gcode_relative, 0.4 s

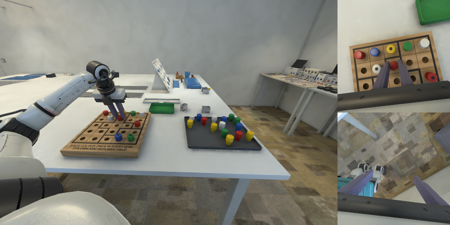R 328 -339 275, 0 0 -100, 0 -100 0, 128. L 362 646 54, 26 22 -94, 65 -76 0, 26. Base. Head 45 28. Camera 135 64 375, 63 62 -46, 70 -71 0

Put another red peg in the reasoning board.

T2 G91 G1 X-0.2 Y0.0 Z-0.3 A0.0 B0.0 C0.0 S37.9
